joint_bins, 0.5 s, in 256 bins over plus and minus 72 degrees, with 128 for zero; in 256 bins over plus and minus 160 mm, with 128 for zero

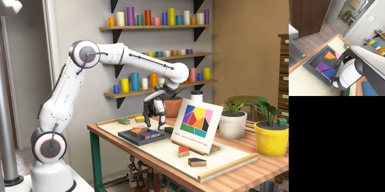R joints 10 20 90 4 102 -146, 567 37 73, -3 1 -100, -12 99 1, 36, tips 21 27 176, 22 105 178, 9 63 92, -14 60 82, -31 58 75. Torso joints 385. Base. Camera -204 -1054 483, 54 82 -20, 83 -56 -4

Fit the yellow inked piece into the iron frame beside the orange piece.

109 120 138 156 78 193 87 128 127 128 128 130 128 127 127 135 128 125 132 129 127 133 128 128 128 128
